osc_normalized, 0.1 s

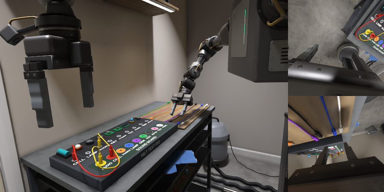R 359 -298 72, 25 72 -65, -94 34 0, 49. L 490 400 285, 0 0 -100, 0 -100 0, 110. Base. Camera 276 676 364, 26 -95 -19, -97 -25 -5

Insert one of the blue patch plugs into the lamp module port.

[0.003, 0.022, -0.042, -0.082, 0.035, -0.003, 0.73, 0.000, 0.000, 0.000, 0.000, 0.000, 0.000, -1.00, 0.000, 0.000, 0.000]
